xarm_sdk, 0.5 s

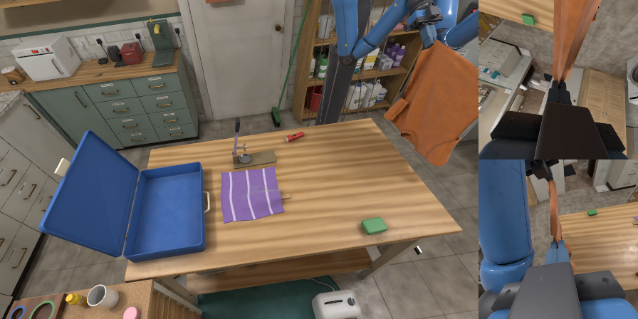R 417 3 444, 84 -1 -55, -1 -100 1, 3. L 698 4 448, 64 -17 -75, 7 98 -17, 3. Base. Camera 1177 -784 837, -66 2 -75, 13 99 -8
right.set_servo_cartesian([416.8, 2.8, 443.8, 178.9, -56.9, 0.6])
right.set_gripper_position(29)
left.set_servo_cartesian([698.5, 3.9, 447.8, -167.4, 39.8, -175.6])
left.set_gripper_position(27)
base.move(0.0, 0.0, 0.0)

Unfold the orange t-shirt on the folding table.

right.set_servo_cartesian([415.8, 3.9, 444.2, 178.9, -57.0, 0.5])
right.set_gripper_position(10)
left.set_servo_cartesian([698.5, 5.3, 447.8, -167.3, 40.0, -175.6])
left.set_gripper_position(11)
